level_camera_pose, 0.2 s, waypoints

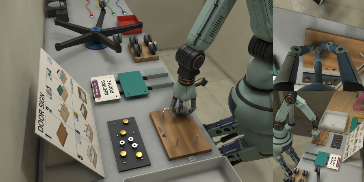R 186 689 712, 1 100 1, -5 1 -100, 13, tips 0 -14 146, 13 7 146, -13 7 145. Base. Camera 724, 1 64 77, 100 -1 0
R546672428501600501495501400013t500500500i500500500m500500500 B500500500

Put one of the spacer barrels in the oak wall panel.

R546672428501600501495501400000t500504498i495496497m504498498
